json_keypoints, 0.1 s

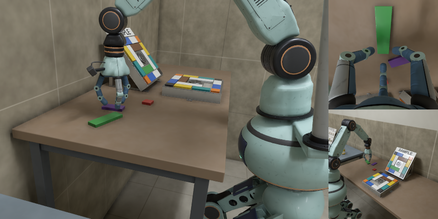R 468 108 56, -1 0 -100, 65 -76 0, 47, tips 0 -31 147, 27 16 147, -27 16 146. Base. Camera 133 805 328, 22 -91 -36, -96 -26 6
{"arm": {"points": [468.7, 108.4, 175.7, 446.4, 133.8, 55.9, 489.6, 83.1, 55.6], "thumb": [0.0, -31.1, 146.6], "index": [27.4, 16.1, 146.6], "middle": [-26.8, 15.7, 146.3]}, "base": [0.0, 0.0, 0.000]}

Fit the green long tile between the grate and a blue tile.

{"arm": {"points": [468.7, 108.2, 169.3, 446.2, 134.2, 49.4, 490.1, 82.4, 49.1], "thumb": [0.0, -33.1, 146.6], "index": [28.8, 16.6, 146.7], "middle": [-29.0, 16.8, 146.3]}, "base": [-0.1, -0.1, 0.000]}
